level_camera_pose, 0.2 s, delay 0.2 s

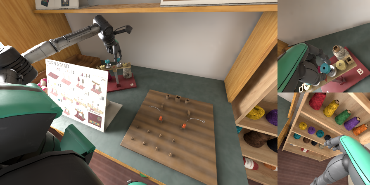R 483 75 -64, 0 100 0, 61 0 79, 96, tips 15 -12 123, 21 106 124, 4 106 125, -13 107 122, -28 104 102. L -140 290 617, 1 100 1, 9 1 -100, 3, tips 2 -35 124, 28 -60 126, 7 -45 70, -10 -42 61, -22 -41 56. Base. Head 37 38. Camera 510, -4 68 73, 100 6 0
R621519234500600500561500579096t500500500i500500500m500500500r500500500l500500500 L465572404501600501509501400003t500500500i500500500m500500500r500500500l500500500 B500500500 E500500

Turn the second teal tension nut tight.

L465572404501600501509501400009t497505500i502495500l501500499
